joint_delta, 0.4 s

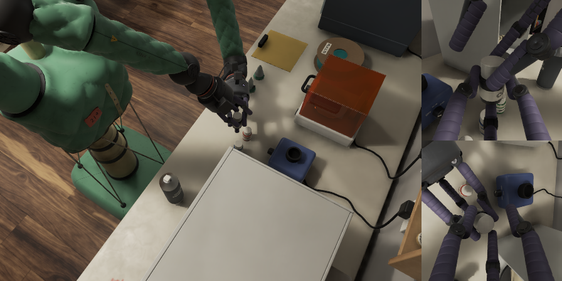R joints -29 34 44 70 -66 15 144, 599 160 949, 48 29 -83, 71 43 56, 45. L joints 30 50 31 76 85 73 43, 598 150 908, 52 -85 0, -74 -45 50, 34. Torso joints 265. Camera 825 -285 1715, -29 38 -88, 85 53 -5

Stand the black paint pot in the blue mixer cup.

R500502500499500500499480 L500500500500500500500495
